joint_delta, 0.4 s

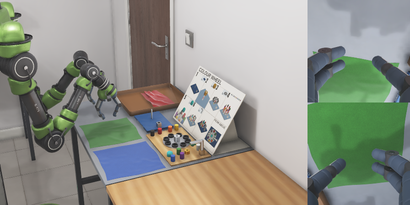R joints -22 8 134 -16 -104 -164, 462 -102 107, 0 1 -100, -100 6 0, 39, tips 0 -29 145, 12 28 147, -12 27 147. L joints -22 9 133 -16 -104 -164, 463 96 106, 0 0 -100, 100 4 0, 40, tips 0 29 145, 12 -28 146, -12 -28 146. Torso joints 507. Base. Camera 12 -1900 972, 32 86 -40, 93 -36 -2

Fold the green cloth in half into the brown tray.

R496501499497499501500t500501500i500500500m500499500 L503499501503501499499i500500500m500500500 B500425500
